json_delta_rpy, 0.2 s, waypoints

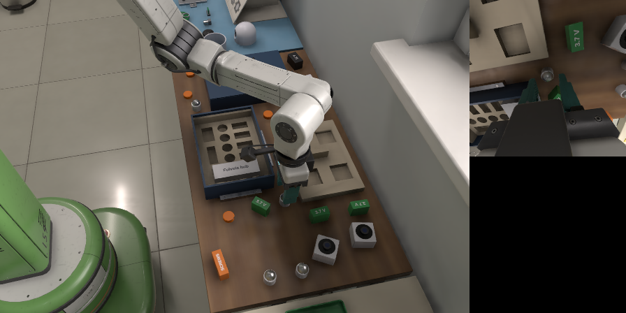R 624 -194 56, 0 0 -100, -4 -100 0, 40. Base. Camera 404 -672 832, 13 61 -78, 97 -24 -2

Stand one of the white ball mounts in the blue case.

{"arm": {"position": {"x": 0.0, "y": 0.0, "z": -15.0}, "rotation": {"roll": 0.2, "pitch": 0.3, "yaw": 0.0}}, "base": {"forward": 0.3, "left": 0.3, "turn_left": 0.0}}
